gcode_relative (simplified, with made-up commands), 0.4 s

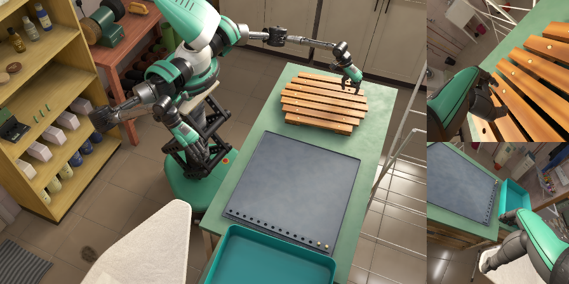R 348 -397 271, 0 0 -100, 100 0 0, 96, tips 15 -12 123, 21 106 124, 4 106 125, -12 107 122, -28 104 102. L 644 452 69, -4 0 -100, -100 1 4, 29, tips 15 -19 124, 14 -82 127, 6 -44 74, -10 -40 66, -22 -39 59. Base. Camera 1030 -1056 1449, -42 48 -77, 80 60 -6

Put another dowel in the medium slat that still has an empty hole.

T2 G91 G1 X3.1 Y0.1 Z10.7 A-0.1 B-1.8 C-0.1 S25.0
T2 M100 (index) 1.3 5.8 -0.6
M100 (base) 0.0 -0.1 0.0
